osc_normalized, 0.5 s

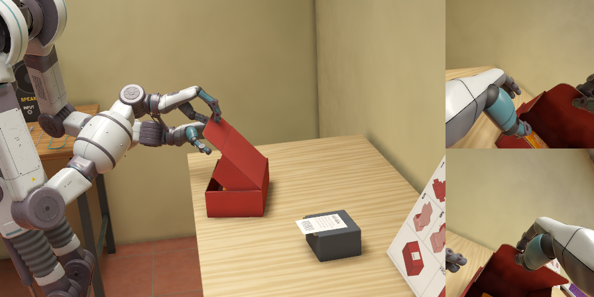R 584 37 246, 71 -6 -71, 70 -6 71, 0, tips 22 50 152, 30 68 154, 6 69 153. L 585 130 130, 66 -71 -25, -75 -65 -14, 80, tips 21 -8 154, 30 -108 155, 6 -108 155. Base. Camera 748 -1777 823, -7 93 -35, 100 5 -8

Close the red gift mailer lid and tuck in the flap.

[0.000, 0.000, 0.000, 0.000, 0.000, 0.000, 1.00, 0.000, 0.000, 0.000, 0.000, 0.000, 0.000, 0.000, 0.000, 0.000, 0.134, 0.244, 0.062, -0.072, 0.394, -0.325, -0.43, 0.000, 0.000, 0.000, 0.000, 0.000, 0.000, 0.000, 0.000, 0.000, 0.000, 0.000, 0.000]
